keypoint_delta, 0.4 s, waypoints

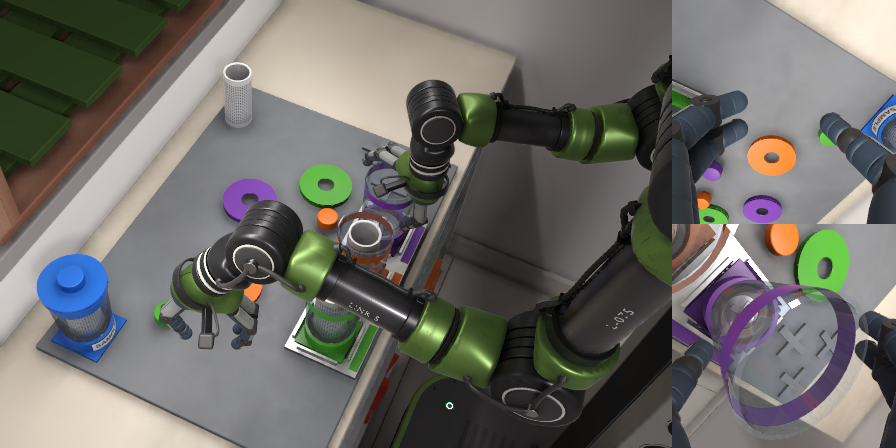R 177 984 806, -27 87 42, -47 -50 73, 107, tips 0 -63 145, 12 62 147, -12 62 147. L -90 939 503, 0 100 0, -100 0 1, 54, tips 0 36 145, 12 -35 147, -12 -35 147. Base. Camera 1918, 7 80 60, 100 -9 0

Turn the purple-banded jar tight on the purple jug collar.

R528500546500504493390497326t500497501i500503500m500503500 L500500500496500500505500499t500500500i500499500m500500500 B500500500
